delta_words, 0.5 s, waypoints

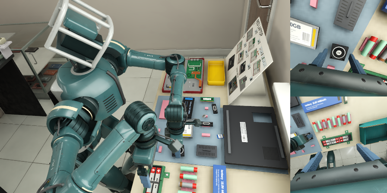R -74 612 390, -1 100 0, -21 0 -98, 110. L 14 831 602, 0 100 0, -9 0 -100, 68. Base. Camera 866, -10 66 75, 99 15 0

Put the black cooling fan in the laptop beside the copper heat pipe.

R right 0 L left 1 down 11 tipaway 0 close 22 B500500500
